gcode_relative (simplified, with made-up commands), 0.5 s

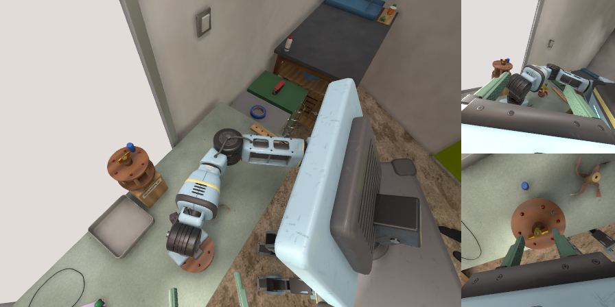R 472 23 986, 1 -1 -100, -62 -78 0, 56. L 399 118 1297, 28 -95 -12, -95 -29 10, 110. Base. Camera 379 101 1757, -1 -51 -86, -100 -7 5

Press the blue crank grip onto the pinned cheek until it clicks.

T1 G91 G1 X13.0 Y-8.5 Z40.5 A4.9 B-6.8 C14.2 S44.4
